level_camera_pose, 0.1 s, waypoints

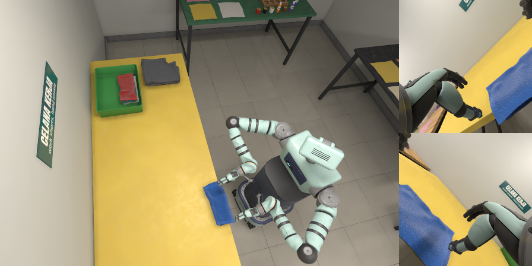R 279 1424 457, -46 86 -20, -79 -50 -34, 60, tips 13 3 104, 18 76 105, 3 76 105. L 367 1423 254, -47 86 -19, 79 50 34, 60, tips 13 -3 105, 17 -75 105, 3 -76 105. Base. Camera 1532, 8 87 49, 100 -9 0
R570856364454586480421450466060t500500500i500500500m500500500 L592856313453586481579550534060t500500500i500500500m500500500 B500500500

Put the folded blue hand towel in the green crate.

R569856364454587481420450466060i499499501 L591856313454587481580550534060 B491528452
